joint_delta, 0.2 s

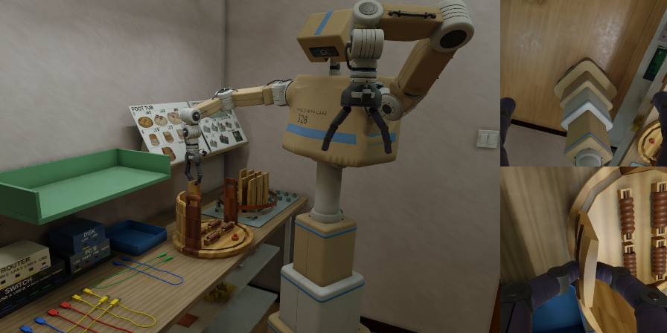R joints 76 66 -96 78 -71 0 -6, 346 -515 241, -2 3 -100, -30 95 3, 7, tips 0 -9 145, 0 14 145. L joints 156 45 -141 104 -84 41 -88, 336 400 561, 0 0 -100, 77 -64 0, 126, tips 0 75 146, 0 -74 147. Torso joints 741. Base. Camera 1030 982 716, -54 -81 -24, -84 55 2

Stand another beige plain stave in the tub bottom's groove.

R497470500463506501496493t500528481i500456469 L502502500503499500501500 B500500500
